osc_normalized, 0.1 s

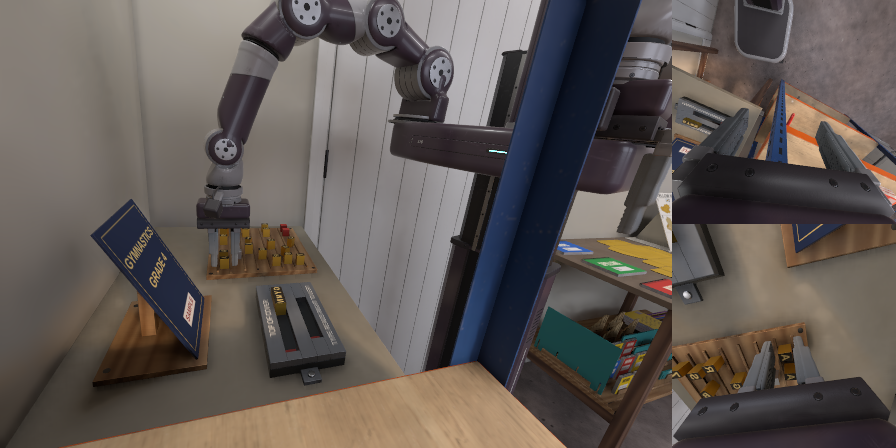R 487 -270 886, 0 0 -100, 95 -31 0, 28. L 269 208 1111, 0 0 -100, 0 100 0, 94. Base. Camera 672 307 1166, -60 -74 -30, -79 60 11

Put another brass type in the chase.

[0.002, 0.000, -0.003, 0.000, 0.000, 0.000, 0.40, 0.000, 0.000, 0.000, 0.000, 0.000, 0.000, -1.00, 0.000, 0.000, 0.000]
